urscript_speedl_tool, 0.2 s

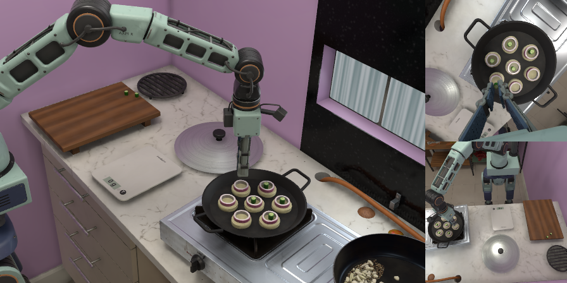R 89 907 1191, 0 100 1, 7 1 -100, 13. Base. Camera 1101, 1 57 82, 100 -2 0

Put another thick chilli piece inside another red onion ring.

speedl(in_tool([0.000, 0.001, 0.061, 0.00, 0.00, 0.00]), a=5)
rq_move(232)
set_base([0.000, 0.000, 0.00])
